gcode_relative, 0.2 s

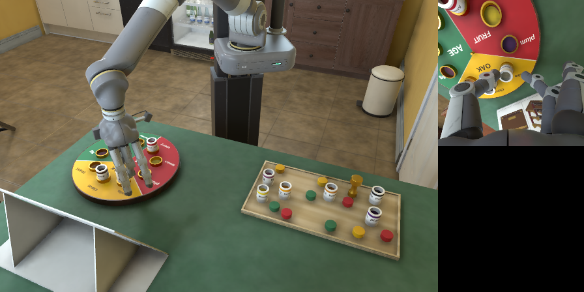R 520 -472 95, 0 0 -100, 93 36 0, 43, tips 0 -34 176, 30 108 170, 0 32 178, -30 109 170. Base. Camera 1351 -338 769, -78 14 -60, 18 98 -1

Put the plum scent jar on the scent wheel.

G91 G1 X15.8 Y38.4 Z4.0 A0.0 B0.0 C0.0 S45.1
M100 (index) 0.0 5.2 -4.2
M100 (ring) 0.0 5.1 -4.7
